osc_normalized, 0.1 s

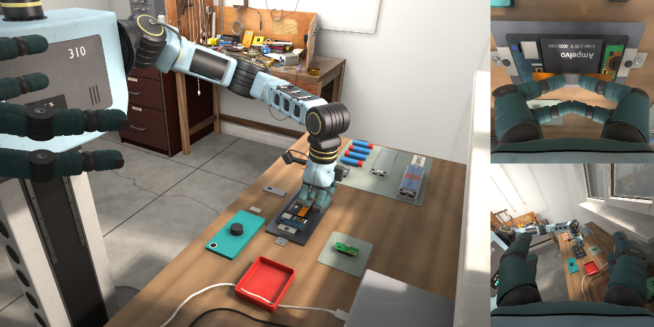R 455 -185 430, 14 98 -11, 94 -17 -28, 112, tips 19 -66 131, 19 66 131, -19 66 131, -19 -66 131. L 504 314 31, -1 0 -100, -6 100 0, 15, tips 19 15 109, 19 -16 110, -19 -5 104, -19 5 104. Base. Camera 740 -343 531, -48 73 -49, 83 55 1

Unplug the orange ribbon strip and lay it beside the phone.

[0.000, 0.000, 0.000, 0.000, 0.000, 0.000, -1.00, 0.000, 0.000, 0.000, 0.000, 0.000, 0.000, 0.000, 0.000, 0.000, 0.000, 0.000, 0.000, 0.020, 0.015, 0.008, 0.000, 0.000, 0.000, 1.00, 0.000, 0.000, 0.000, 0.000, 0.000, 0.000, 0.000, 0.000, 0.000, 0.000, 0.000, 0.000, 0.000, 0.000, 0.000]
